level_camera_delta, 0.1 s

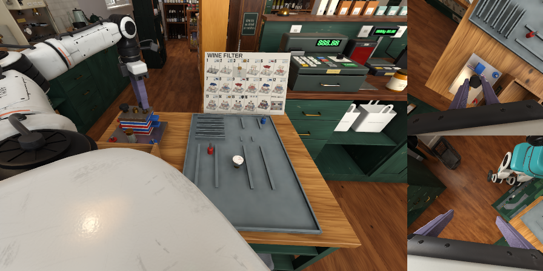R 482 87 -254, 0 100 0, -59 0 81, 128. L -241 347 588, 0 100 0, 64 0 -77, 35. Base. Head 54 41. Camera 506, 0 66 75, 100 0 0

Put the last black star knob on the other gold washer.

R500500500 L500506500500500500465 B500500500
